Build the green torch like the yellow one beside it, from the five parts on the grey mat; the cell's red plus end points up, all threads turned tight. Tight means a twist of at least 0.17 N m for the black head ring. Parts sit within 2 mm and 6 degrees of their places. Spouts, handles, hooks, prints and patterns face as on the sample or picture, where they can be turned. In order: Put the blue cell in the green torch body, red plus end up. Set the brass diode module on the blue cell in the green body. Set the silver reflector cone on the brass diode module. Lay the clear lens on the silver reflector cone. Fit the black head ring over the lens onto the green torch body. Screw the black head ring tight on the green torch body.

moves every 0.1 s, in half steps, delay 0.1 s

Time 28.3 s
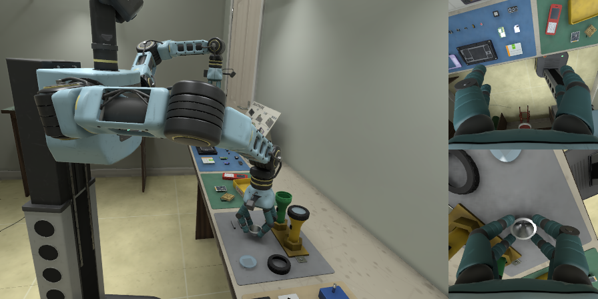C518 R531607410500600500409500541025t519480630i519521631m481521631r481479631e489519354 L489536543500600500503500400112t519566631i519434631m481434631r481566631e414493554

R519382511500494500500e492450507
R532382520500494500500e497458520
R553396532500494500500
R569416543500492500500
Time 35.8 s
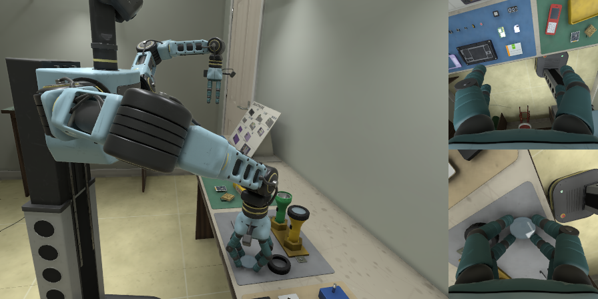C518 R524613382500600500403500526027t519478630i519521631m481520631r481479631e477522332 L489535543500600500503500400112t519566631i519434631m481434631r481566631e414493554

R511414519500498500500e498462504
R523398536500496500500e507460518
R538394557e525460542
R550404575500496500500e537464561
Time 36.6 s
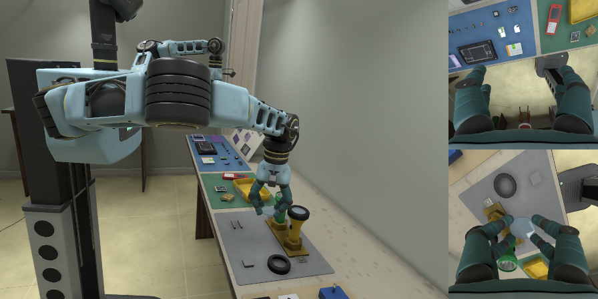C518 R537585401500600500402500522027t519478630i519521631m481520631r481479631e484512345 L489536543500600500503500400112t519566631i519434631m481434631r481566631e414493554

R568482603502496498500
R561498594500496498500e531526624
R545512569e517524599
R527518544
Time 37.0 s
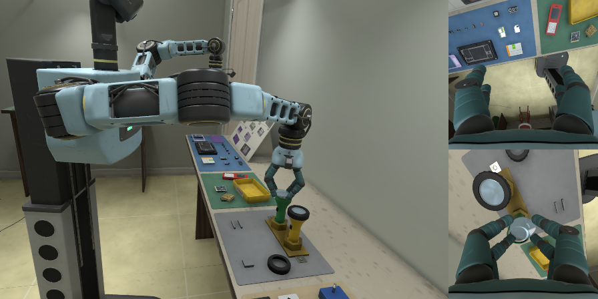C518 R548582419499600500402499520027t519478630i519521631m481520631r481479631e492514366 L489536543500600500503500400112t519566631i519434631m481434631r481566631e414493554

R513514519
hold
hold
hold
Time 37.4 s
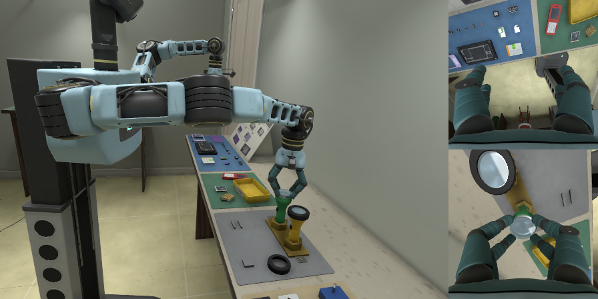C518 R551584423500600500402500519027t519478630i519521631m481520631r481479631e493517374 L489535543500600500503500400112t519566631i519434631m481434631r481566631e414493554

hold
Rt500501500m500498499r500503499
Ri500499500m500499500r500501500
Rt500499500i500501500m500501500r500499500
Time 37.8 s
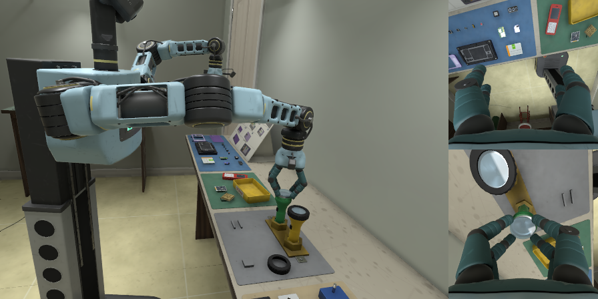C518 R551584423500600500402500519027t519478630i519521631m481520631r481479631e493517374 L489536543500600500503500400112t519566631i519434631m481434631r481566631e414493554

Rt500498500i500502500m500502500r500498500
Ri500502500
Rr500499500
Rt500501500i500502500m500503500r500498500
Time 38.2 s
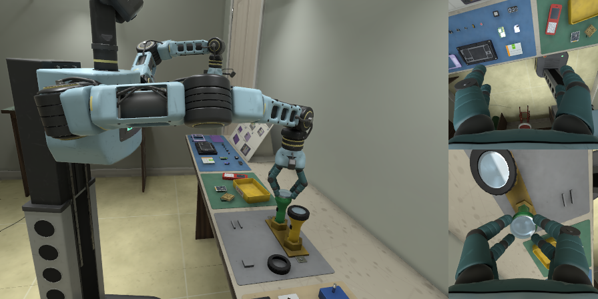C518 R551584423500600500402500519031t519476631i519523631m481522631r481477631e493517374 L489536543500600500503500400112t519566631i519434631m481434631r481566631e414493554

Rt500500501m500503500
hold
Rt500499500i500501500
Rm500501500
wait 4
R496500496
hold
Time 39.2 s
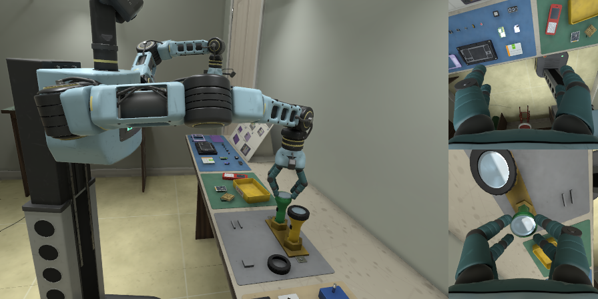C518 R551584423500600500402500519033t519475631i519525631m481525631r481475631e493517374 L489536543500600500503500400112t519566631i519434631m481434631r481566631e414493554

hold
R498498496
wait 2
R498500498
R498502500t500504500i500495500m500495500r500505500
hold
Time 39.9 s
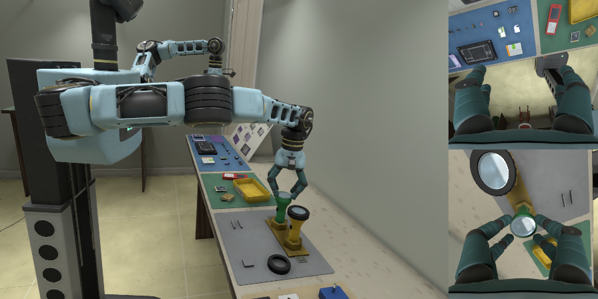C518 R551584423500600500402500519033t519475631i519524631m481525631r481475631e493517374 L489536543500600500503500400112t519566631i519434631m481434631r481566631e414493554

Rt500504500
R498500498i500497499m500497499r500503499
Rt500499500i500500501m500499500r500501500
Rt500501499i500497499m500497499r500503499
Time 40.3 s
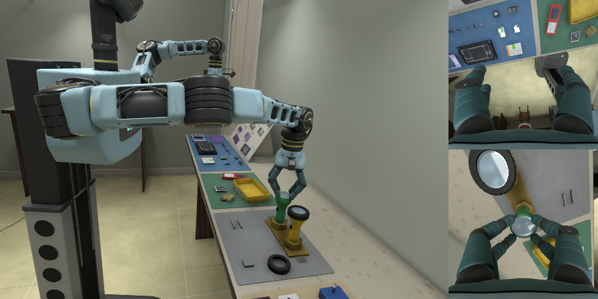C518 R551585423500600500402500519024t519480631i519520631m481520631r481480631e493517374 L489536543500600500503500400112t519566631i519434631m481434631r481566631e414493554

Rt500502500
Rt500502500
hold
Rt500499501i500501501m500501501r500499501
Ri500502501
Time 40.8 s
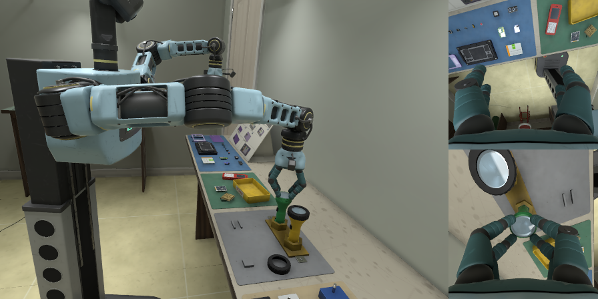C518 R551585423500600500402500519021t519481631i519518630m481519630r481481630e493517374 L489536543500600500503500400112t519566631i519434631m481434631r481566631e414493554

hold
hold
R495482482t500489500i500512500m500513500r500488500
R489464463502498500500t500484500i500516500m500521500r500484500
R485446433i500514500m500517500
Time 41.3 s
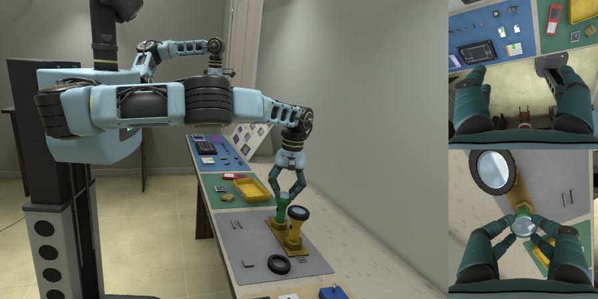C518 R551584423500600500402500519028t519477632i519522631m481522631r481478631e493517374 L489536543500600500503500400112t519566631i519434631m481434631r481566631e414493554

R479440407500496500500m500507500
R475448385500496500500e471464404
R473466374500494500500e464474398
R473500374e463492402
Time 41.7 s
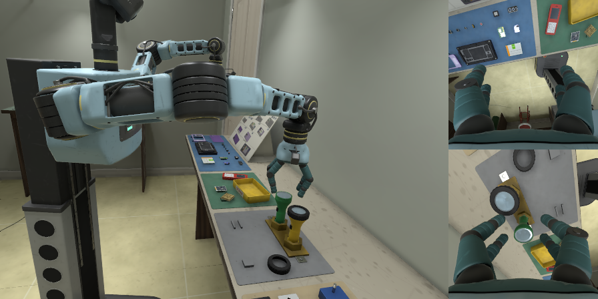C518 R549575409501600501402501517055t519464631i519535631m481537631r481465631e490511359 L489535543500600500503500400112t519566631i519434631m481434631r481566631e414493554

R473534380500496502500e465514412
R479572399498496502500e473528434
R482598423498494502500e485542455
R488616449e496546478
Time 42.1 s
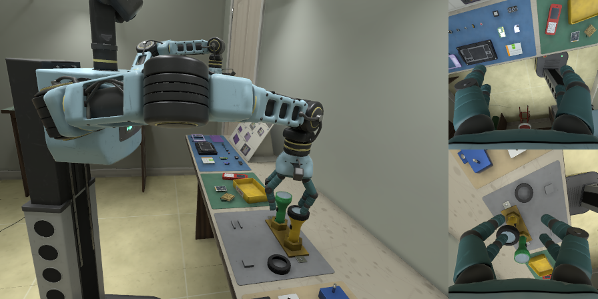C518 R545579389501600501401501515055t519464631i519536631m481537632r481464631e483511343 L489535543500600500503500400112t519566631i519434631m481434631r481566631e414493554

R492620467500496500500e503546492
R495604482e508546501
R495580490e508538505
R496548496e506524506
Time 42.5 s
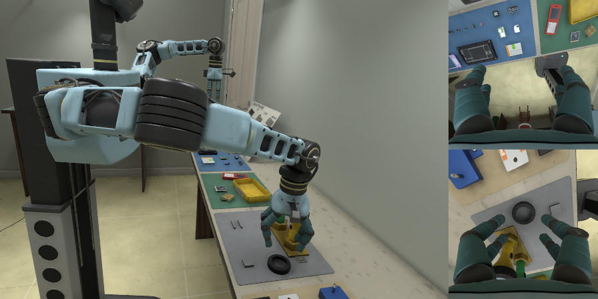C518 R543599382500600500401500512055t519464631i519536631m481537632r481464631e483519340 L489535543500600500503500400112t519566631i519434631m481434631r481566631e414493554

hold
hold
hold
hold
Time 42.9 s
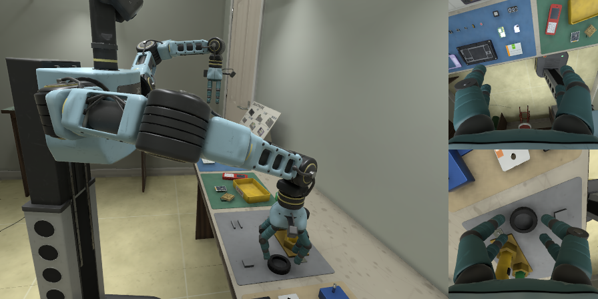C518 R543605381500600500401500512055t519464631i519536631m481537632r481464631e484522341 L489535543500600500503500400112t519566631i519434631m481434631r481566631e414493554

hold
R498518500500498500500
R498536500
R498544500
R500538498
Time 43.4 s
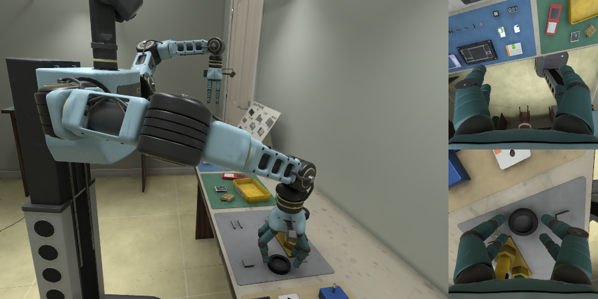C518 R543608382500600500401500511055t519464631i519536631m481537632r481464631e484523342 L489535543500600500503500400112t519566631i519434631m481434631r481566631e414493554

R498524498
hold
hold
Rt500505500i500495500m500495500r500505500
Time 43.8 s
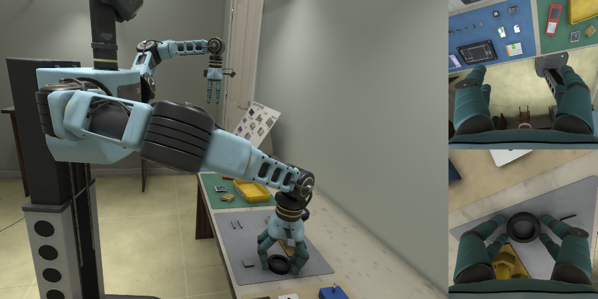C518 R543613382500600500401500511055t519464631i519536631m481537632r481464631e485526342 L489535543500600500503500400112t519566631i519434631m481434631r481566631e414493554

hold
Rt500505500i500495500m500495500r500505500
Rt500506500i500495500m500495500r500505500
Rt500506500i500495500m500494500r500505500
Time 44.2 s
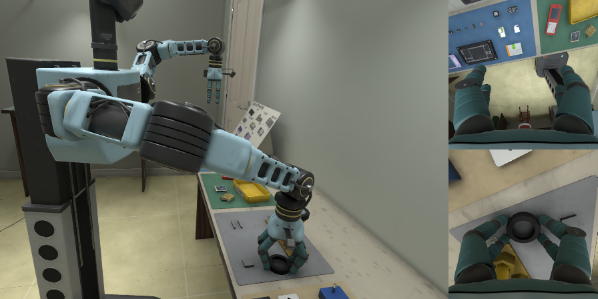C518 R543613382500600500401500511045t519469632i519531631m481532632r481469631e485526342 L489535543500600500503500400112t519566631i519434631m481434631r481566631e414493554

Rt500506500i500495500m500494500r500506500
Rt500503499i500496499m500496499r500504499
Rt500506498i500490498m500490498r500509498
Rt500509497i500485496m500485496r500514496
Rm500485496
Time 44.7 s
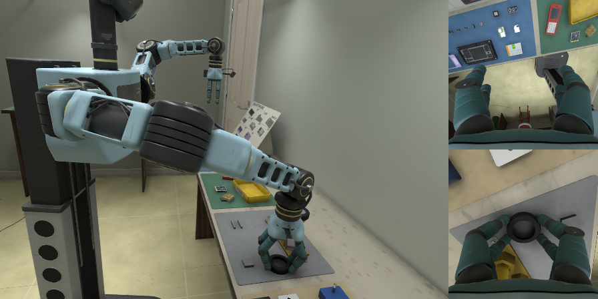C518 R543613382500600500401500511040t519473631i519529631m481530632r481472631e485526342 L489535543500600500503500400112t519566631i519434631m481434631r481566631e414493554

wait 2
R498474498
R500446500
R500410506500498500500e494454494
R501386512498494500500
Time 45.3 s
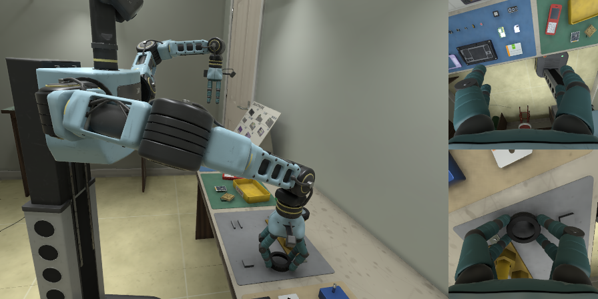C518 R543609382500600501401500511039t519473631i519528631m481529631r481472631e484525342 L489536543500600500503500400112t519566631i519434631m481434631r481566631e414493554

R502372524
R505368536500492502500
R508376554500494502500
R511386571500492502500e518456553
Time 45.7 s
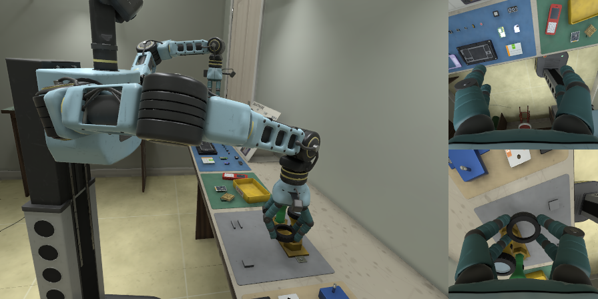C518 R544589385501600500400501508039t519473631i519528631m481529631r481472631e483516342 L489535543500600500503500400112t519566631i519434631m481434631r481566631e414493554

R517410593500494500500e528464576
R520436611500492500500e533478594
R521474623500494500500e536500608
R521508623500494500500e535518614
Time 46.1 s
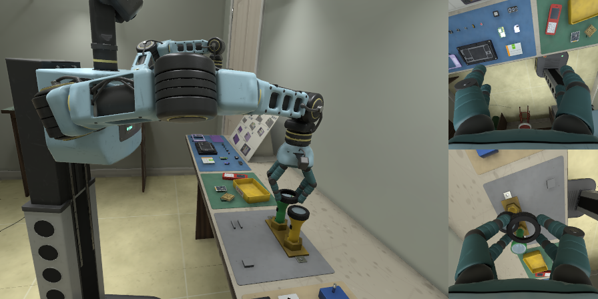C518 R547572400500600500400500504039t519473631i519528631m481529631r481472631e487509353 L489535543500600500503500400112t519566631i519434631m481434631r481566631e414493554

R518542609502494500500e528532604
R514562585
R508564554502496498500
R504552526
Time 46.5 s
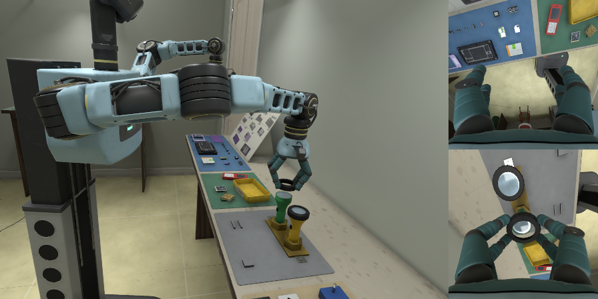C518 R551577419499600500400499501039t519473631i519528631m481529631r481472631e492513371 L489536543500600500503500400112t519566631i519434631m481434631r481566631e414493554

R501530508
R498514500
hold
hold
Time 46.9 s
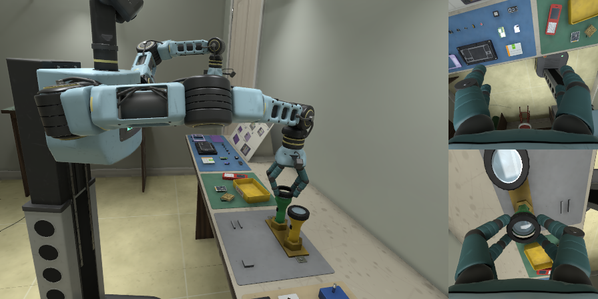C518 R551583423500600500400500500039t519473631i519528631m481529631r481472631e493517374 L489535543500600500503500400112t519566631i519434631m481434631r481566631e414493554

hold
R498502498
R498504498
R498508498
R498510496
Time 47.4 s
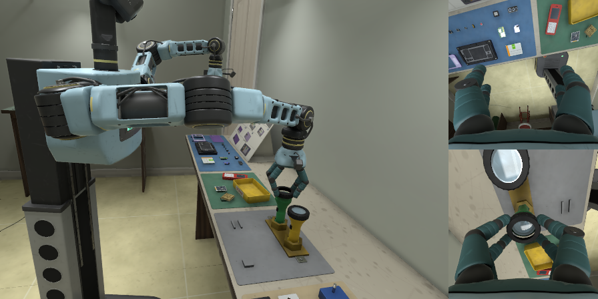C518 R551584423500600500400500500039t519473631i519528631m481529631r481472631e493517374 L489536543500600500503500400112t519566631i519434631m481434631r481566631e414493554

R498512496
R498512496
R498508498
R498504498
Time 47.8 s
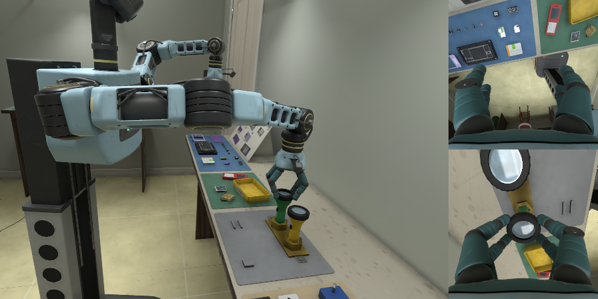C518 R551586423500600500400500500039t519473631i519528631m481529631r481472631e493519374 L489536543500600500503500400112t519566631i519434631m481434631r481566631e414493554

R498498498
hold
hold
hold
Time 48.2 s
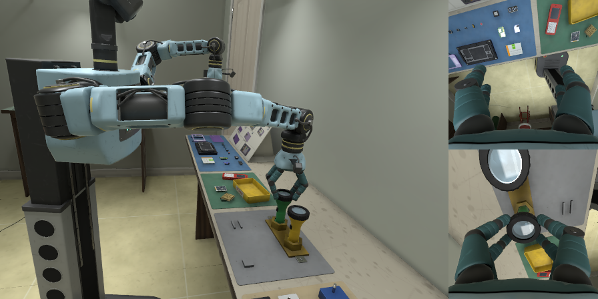C518 R551586423500600500400500500039t519473631i519528631m481529631r481472631e493519374 L489536543500600500503500400112t519566631i519434631m481434631r481566631e414493554

hold
hold
R498500498500532500500
R498500498500568500500
R498500498498604500500
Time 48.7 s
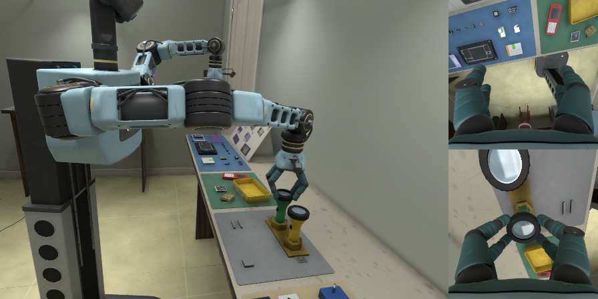C518 R551586423500600500400500503039t519473631i519528631m481529631r481472631e493519374 L489536543500600500503500400112t519566631i519434631m481434631r481566631e414493554

R498500496498624500500e499492508
R498500496500634500500
R498500496500640500500
R498500496500640500500e498492506
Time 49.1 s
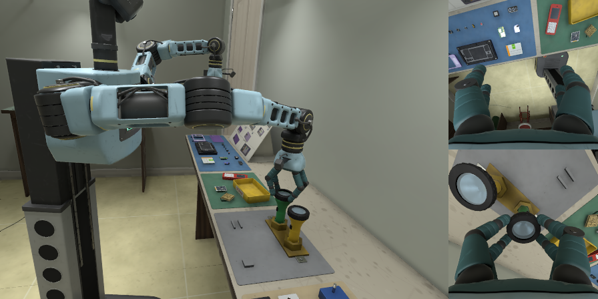C518 R551586423500600500424500565039t519473631i519528631m481529631r481472631e493518375 L489536543500600500503500400112t519566631i519434631m481434631r481566631e414493554

R498500498500642500500
R498500498500640500500
R498500498500642500500e499492508
R498500498500640500500
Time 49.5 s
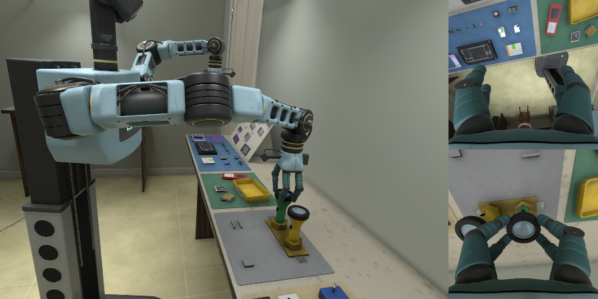C518 R551586423500600500497500600039t519473631i519528631m481529631r481472631e493516375 L489536543500600500503500400112t519566631i519434631m481434631r481566631e414493554

R498500498500642500500e499486514
R498500498500640500500
R498500496500640500500
R498500496500640500500e501494510
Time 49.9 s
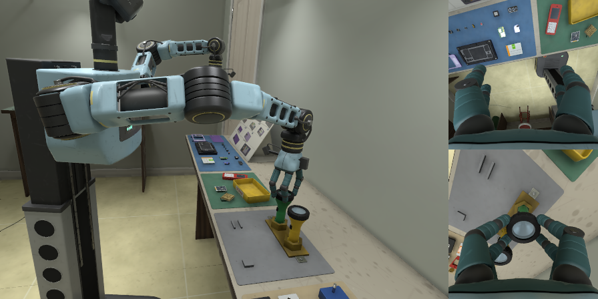C518 R551586423500600500572500569039t519473631i519528631m481529631r481472631e492514377 L489535543500600500503500400112t519566631i519434631m481434631r481566631e414493554

R500500496500642500500
R500500498500642500500
R498500498500642500500
R498500498500640500500
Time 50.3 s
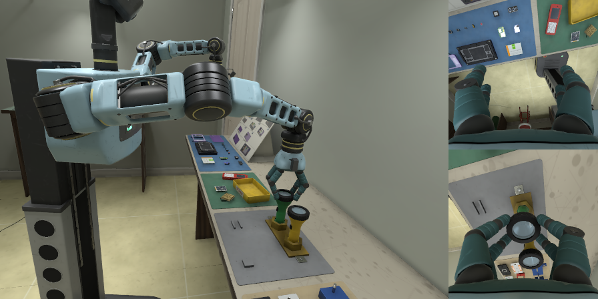C518 R551586423500600500600500493039t519473631i519528631m481529631r481472631e492513378 L489536543500600500503500400112t519566631i519434631m481434631r481566631e414493554

R498500496500640500500e502506500
R498500496500640500500
R498500496500638500500
R498500498500628500500
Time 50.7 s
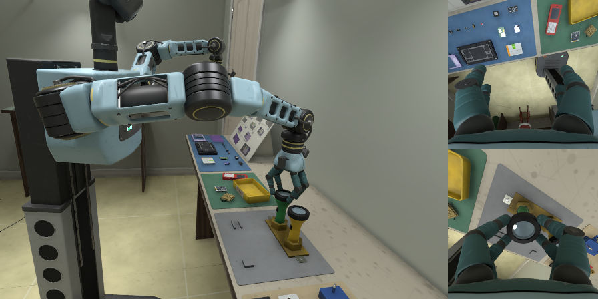C518 R551586423500600500562500421039t519473631i519528631m481529631r481472631e492513377 L489536543500600500503500400112t519566631i519434631m481434631r481566631e414493554

R498500498498608500500t499506499i501490498m501490498r501510498
R498500498498572500500t500502499i500496499m500497499r500503499
Rt500499500i500501500m500501500r500499500
R498500496500512498500t500497500i500503500m500503500r500497500
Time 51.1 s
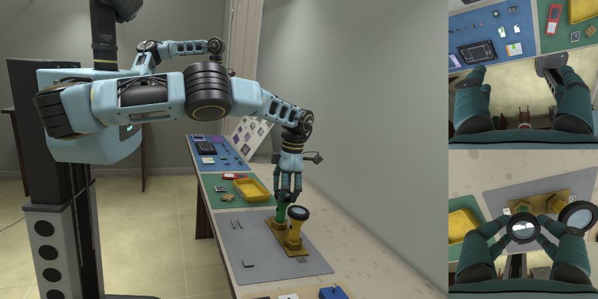C518 R551586423499600500500500400040t519472631i519528631m481530631r481472631e492513378 L489536543500600500503500400112t519566631i519434631m481434631r481566631e414493554

R498500496500498498500t500495500i500505500m500505500r500495500
R498498496500468500500t500493500i500507500m500506500r500494500
R498496498500434500500i500504500m500503500r500494500
R498496498500398500500t500498500r500497500
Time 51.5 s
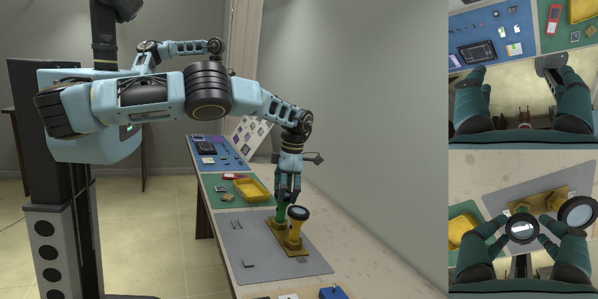C518 R551586423500600500500500400050t519467631i519533631m481534631r481467631e492512378 L489536543500600500503500400112t519566631i519434631m481434631r481566631e414493554

R498498498502376500500r500499500
R496500498502364500500r500501500
R498500498502360500500e502512498
R498500498500360500500
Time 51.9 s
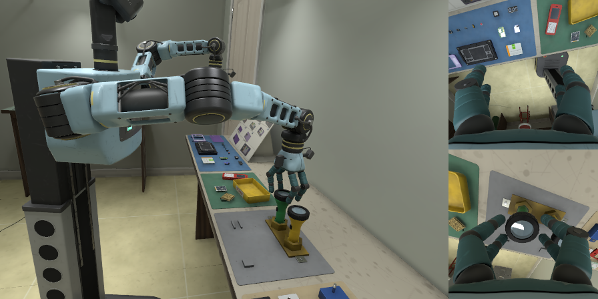C518 R551586423500600500562500421054t519465631i519535631m481535631r481464631e492515376 L489536543500600500503500400112t519566631i519434631m481434631r481566631e414493554

R498498498500360500500
R496498498500360500500
R498498498502358500500e502510500
R498500496502358500500
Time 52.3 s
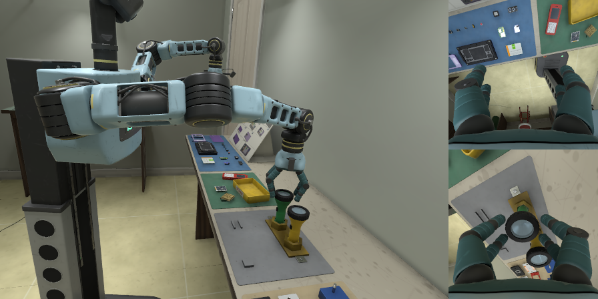C518 R551586423500600500600500493054t519465631i519535631m481535631r481465631e493517375 L489536543500600500503500400112t519566631i519434631m481434631r481566631e414493554

R498498496502360500500
R498500498500360500500e500510502
R498498498500360500500
R498500498500358500500
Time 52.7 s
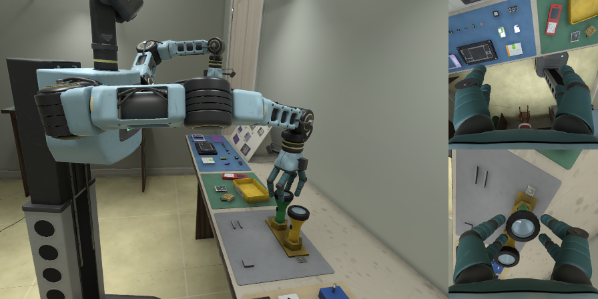C518 R551586423500600500572500569054t519465631i519535631m481535631r481465631e493518374 L489535543500600500503500400112t519566631i519434631m481434631r481566631e414493554

R498498498500360500500e500510502
R498500498502360500500
R496498498502360500500e500506500
R496500498500358500500
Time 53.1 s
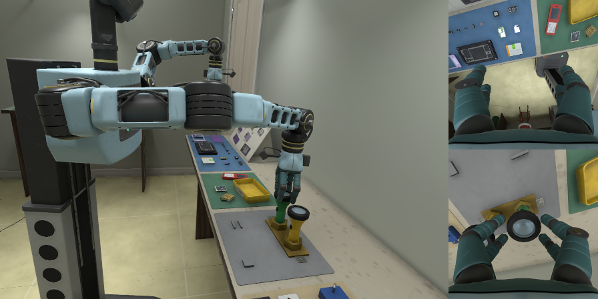C518 R552586423500600500497500600054t519465631i519535631m481535631r481465631e493520374 L489536543500600500503500400112t519566631i519434631m481434631r481566631e414493554

R498498498500358498500
R498500498500358498500e500504502
R498498498502362500500
R498498496500372500500t500504500i500494500m500494500r500506500
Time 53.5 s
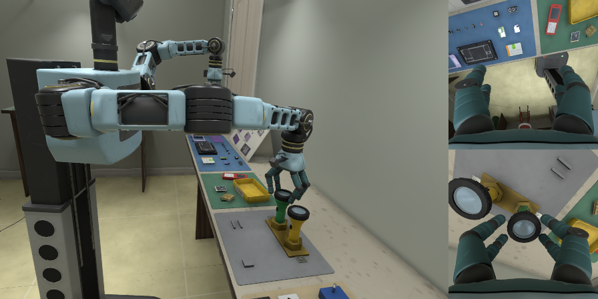C518 R551586423500600500424500565054t519465631i519535631m481535631r481465631e493521374 L489536543500600500503500400112t519566631i519434631m481434631r481566631e414493554

R498498498500390500500t500503500i500497500m500497500r500503500
R498500496500428500500t500504500i500495500m500495500r500505500
R496500498500464500500t500501500i500500501m500499500r500500501
Ri500501500m500501500r500499500
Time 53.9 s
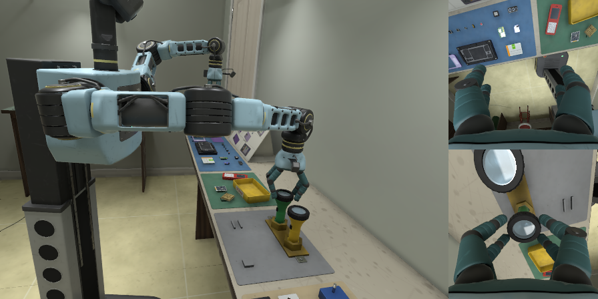C518 R551586423499600500400500504047t519468631i519532631m481532631r481468631e493522374 L489536543500600500503500400112t519566631i519434631m481434631r481566631e414493554

Rt500505500i500495500m500495500r500505500
hold
Rt500505500
Rt500501500i500497499m500497499r500502499
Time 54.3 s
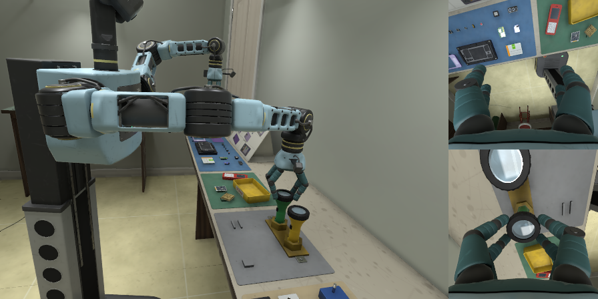C518 R551586423500600499400500499043t519471631i519530631m481530631r481471631e493522374 L489536543500600500503500400112t519566631i519434631m481434631r481566631e414493554

Rt500504499i500491498m500492498r500508498
Rt500508498i500486497m500486497r500513497
Rt500509498i500486497m500486497r500514497
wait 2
R498498496500532500500e498492504
R498498496500566500500
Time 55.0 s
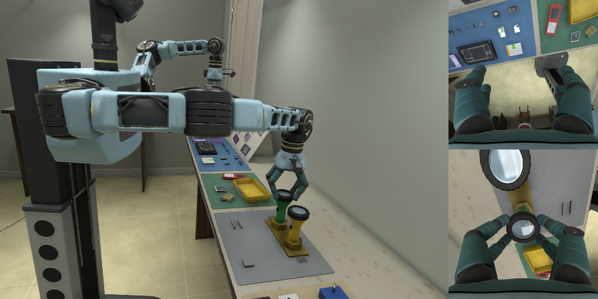C518 R551586423500600500400500499040t519472631i519528631m481528631r481472631e493522374 L489536543500600500503500400112t519566631i519434631m481434631r481566631e414493554

R498498498500602500500
R498498498500622500500
R498498498500634498500e500494504
R498498496500640498500
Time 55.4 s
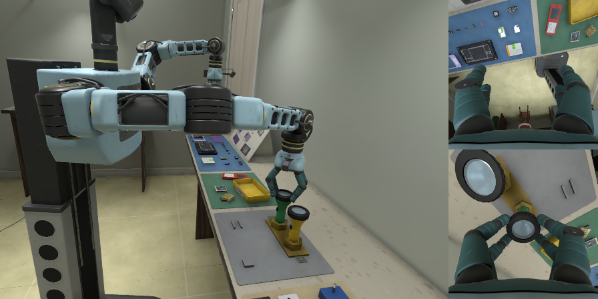C518 R551586423499600500412500547040t519472631i519528631m481528631r481472631e493521374 L489536543500600500503500400112t519566631i519434631m481434631r481566631e414493554

R498498496500642500500
R498498498500642500500e501494510
R498498498500640500500
R498498498500640500500
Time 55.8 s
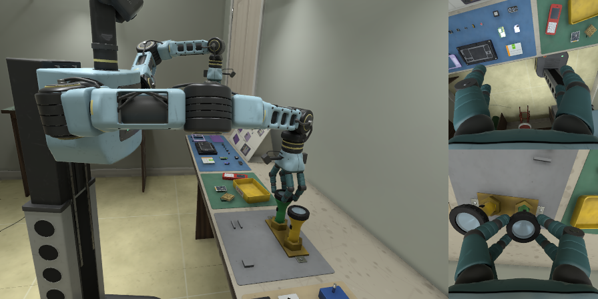C518 R551586423500600500475500597040t519472631i519528631m481528631r481472631e493520374 L489536543500600500503500400112t519566631i519434631m481434631r481566631e414493554

R498498496500640500500e498490506
R498498496500642500500
R498498498500642500500
R498500498500642500500
